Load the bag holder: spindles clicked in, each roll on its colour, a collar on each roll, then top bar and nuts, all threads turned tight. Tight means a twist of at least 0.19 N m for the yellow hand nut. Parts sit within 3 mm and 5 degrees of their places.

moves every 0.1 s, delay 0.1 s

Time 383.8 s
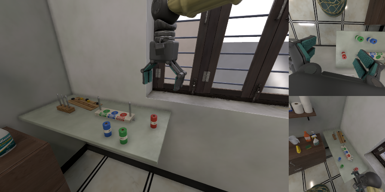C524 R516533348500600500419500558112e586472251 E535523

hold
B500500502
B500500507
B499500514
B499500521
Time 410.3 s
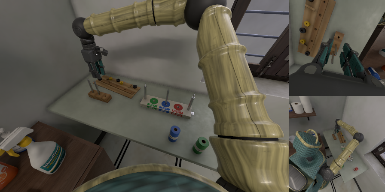C544 R430591393501600499465500406032e545511359 E487544

R468509507e469511501
R482507505
R494503502
hold
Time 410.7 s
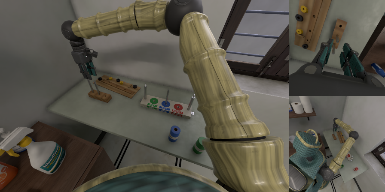C544 R418594395501600500466500406032e530516359 E487544

R501500500
hold
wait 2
R500500501
hold
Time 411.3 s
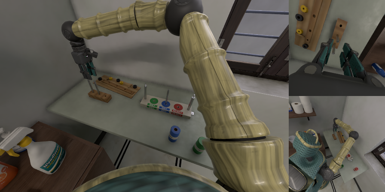C544 R418594395500600500465500406032e530516359 E487544

hold
hold
R501510499
R501521500
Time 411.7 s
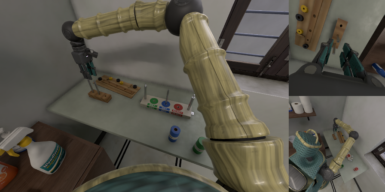C544 R418595396500600500465500406032e530516360 E487544

R500529501e499513507
R499530500e498515507
R500525499
R500517499
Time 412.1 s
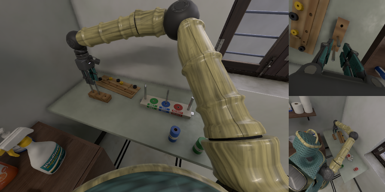C544 R418607396500600500465500406032e529521362 E487544

R500508500
hold
hold
hold
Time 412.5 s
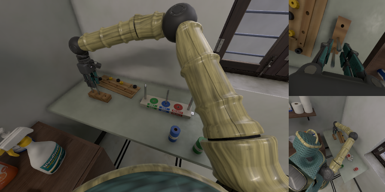C544 R418610396500600500465500406032e529522362 E487544

hold
hold
R500499499
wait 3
R499500500500500500469
hold
